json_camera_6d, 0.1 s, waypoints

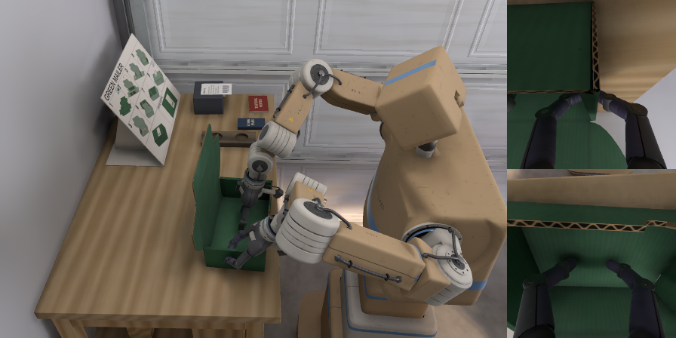R -32 141 1314, -22 72 66, -9 66 -75, 45, tips 0 -31 146, 0 30 146. L -62 224 1178, -65 50 57, -10 68 -72, 14, tips 0 12 143, 0 -18 144. Base. Camera 1825, 1 -74 -67
{"right": {"position": [-0.032, 0.141, 1.314], "rotation": [0.972, 0.224, 0.077, -0.092, 0.656, -0.749], "gripper": 0.045, "thumb": [0.000, -0.031, 0.146], "index": [0.000, 0.030, 0.146]}, "left": {"position": [-0.062, 0.224, 1.178], "rotation": [0.750, 0.530, 0.396, -0.102, 0.683, -0.723], "gripper": 0.014, "thumb": [0.000, 0.012, 0.143], "index": [0.000, -0.018, 0.144]}, "base": [0.000, 0.000, 0.000]}

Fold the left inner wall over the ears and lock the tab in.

{"right": {"position": [-0.032, 0.141, 1.314], "rotation": [0.972, 0.224, 0.074, -0.097, 0.665, -0.740], "gripper": 0.045, "thumb": [0.000, -0.032, 0.147], "index": [0.000, 0.030, 0.146]}, "left": {"position": [-0.065, 0.235, 1.177], "rotation": [0.717, 0.560, 0.415, -0.094, 0.667, -0.739], "gripper": 0.000, "thumb": [0.000, -0.003, 0.136], "index": [0.000, 0.012, 0.131]}, "base": [0.000, 0.000, 0.000]}
